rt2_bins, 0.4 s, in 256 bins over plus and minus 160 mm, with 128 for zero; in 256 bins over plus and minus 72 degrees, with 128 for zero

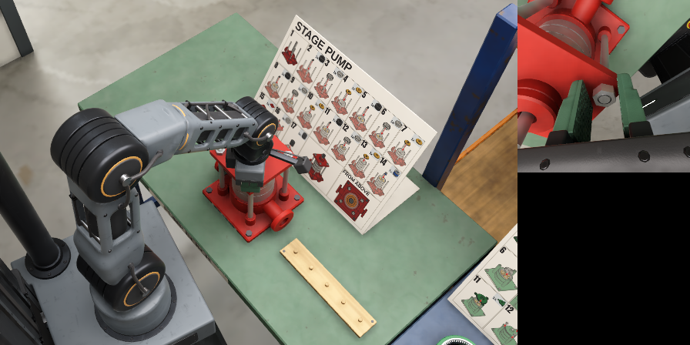R 361 87 197, 1 0 -100, -55 -83 0, 28. Base. Camera 45 -479 1254, 27 46 -85, 88 -48 2

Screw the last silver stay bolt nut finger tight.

0 128 128 128 128 128 130 255 128 128 128
